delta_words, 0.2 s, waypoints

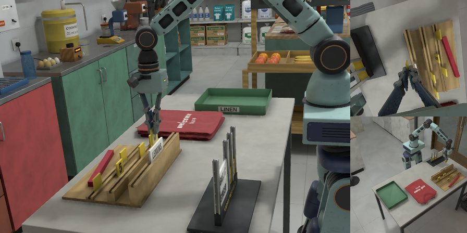R -103 471 1258, -1 100 -1, -95 -1 30, 5. Base. Camera 1498, -2 33 94, 100 7 0

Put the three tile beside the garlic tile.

R right 41 up 18 near 22 tipright 1 close 5 B500500500
